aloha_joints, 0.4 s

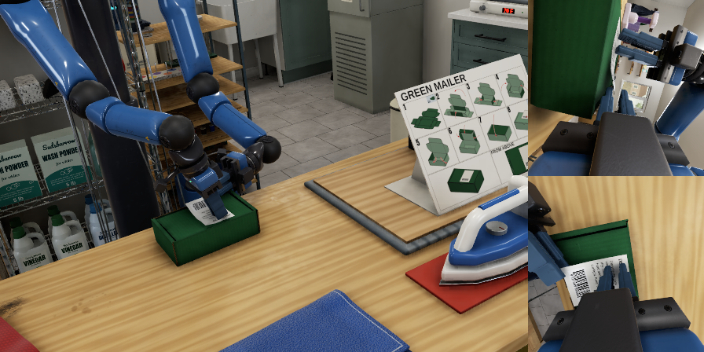R joints -20 39 53 15 -85 -72, 620 46 991, 2 28 -96, 100 3 3, 14. L joints 9 7 67 87 -79 -14, 526 67 996, 33 -94 -11, 4 -10 99, 14. Torso joints 830. Base. Camera 1688 -342 1624, -81 39 -44, 48 87 -11
[0.160, 0.128, 1.175, 1.510, -1.373, -0.249, 0.15, -0.356, 0.674, 0.921, 0.256, -1.479, -1.253, 0.15, 0.830, 0.000, 0.000, 0.000]

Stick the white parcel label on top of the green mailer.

[0.278, 0.105, 1.232, 1.477, -1.490, -0.224, 0.22, -0.355, 0.682, 0.882, 0.260, -1.457, -1.261, 0.15, 0.830, 0.000, 0.000, 0.000]
